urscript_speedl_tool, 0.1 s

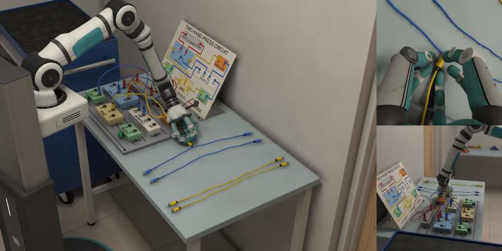R 7 1323 1892, 42 72 -56, -90 23 -38, 27, tips 0 -22 147, 21 -7 147, 13 18 147, -11 17 145, -18 -8 146. Base. Camera 1346, 0 55 83, 100 0 0

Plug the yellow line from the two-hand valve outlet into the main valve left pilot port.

speedl(in_tool([-0.008, 0.014, 0.003, 0.00, 0.00, 0.00]), a=5)
rq_move(234)
set_thumb([0.000, 0.034, 0.000])
set_index([-0.032, 0.011, 0.000])
set_middle([-0.011, -0.032, 0.000])
set_ring([0.020, -0.033, 0.000])
set_little([0.030, 0.009, 0.000])
set_base([0.000, 0.000, 0.00])
